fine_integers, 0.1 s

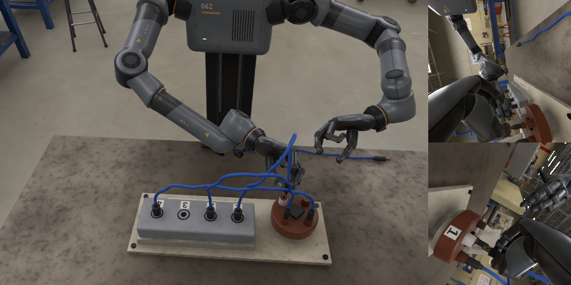R 625 199 161, 96 22 -19, -22 98 3, 6, tips 17 33 123, 24 56 125, 6 55 124, -14 43 56. L 522 311 180, 77 -39 -50, 36 92 -15, 37, tips 16 -20 123, 26 -73 125, 6 -73 125, -13 -40 67. Base. Camera 1186 77 856, -70 -8 -71, -11 99 0
62541,19896,16142,-1691,17529,1908,641,1688,3280,12277,2431,5627,12487,560,5515,12351,-1357,4292,5640,52185,31118,18044,2995,20966,-3860,3721,1620,-1968,12312,2594,-7339,12463,560,-7339,12491,-1311,-4028,6670,0,0,0

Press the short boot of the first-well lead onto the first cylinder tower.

62484,19607,15181,-1631,18088,1981,0,2368,6954,10469,2228,3489,11482,560,4027,11553,-1348,4301,5643,52192,31083,18050,3016,20947,-3876,3750,1631,-1973,12314,2584,-7298,12461,560,-7392,12501,-1328,-4026,6681,1,1,3
